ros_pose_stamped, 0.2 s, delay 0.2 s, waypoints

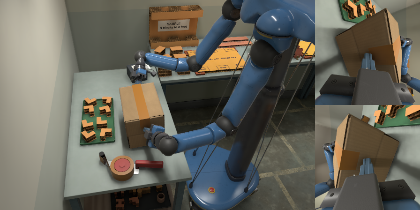R 574 -70 154, 11 88 -46, 44 -45 -77, 0. L 532 222 154, 34 -82 -46, -30 -56 77, 0. Base. Camera 567 1056 1048, -7 -75 -66, -100 7 3
right_pose: {position: {x: 0.5739, y: -0.0696, z: 0.1539}, orientation: {x: -0.837, y: -0.168, z: -0.162, w: 0.495}}
right_gripper: {position: 0.0000}
left_pose: {position: {x: 0.5324, y: 0.2225, z: 0.1535}, orientation: {x: 0.853, y: -0.050, z: 0.229, w: 0.466}}
left_gripper: {position: 0.0000}
base: {forward: 0.0000, left: 0.0000, turn_left: 0.000}

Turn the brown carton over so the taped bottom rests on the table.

right_pose: {position: {x: 0.5761, y: -0.0655, z: 0.1696}, orientation: {x: -0.825, y: -0.108, z: -0.040, w: 0.554}}
left_pose: {position: {x: 0.5362, y: 0.2189, z: 0.1696}, orientation: {x: 0.832, y: 0.006, z: 0.113, w: 0.542}}
left_gripper: {position: 0.0001}
base: {forward: 0.0000, left: -0.0001, turn_left: 0.000}
